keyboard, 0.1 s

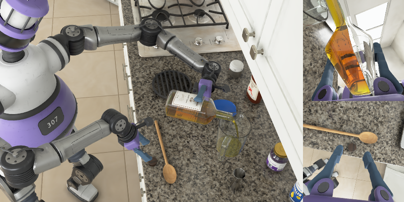R 3 1162 780, 50 87 6, 12 0 -99, 56. L 195 1084 909, -33 0 -94, -7 -100 2, 98. Camera 2171, 2 75 66, 100 -2 0

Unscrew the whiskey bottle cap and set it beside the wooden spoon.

L> x9
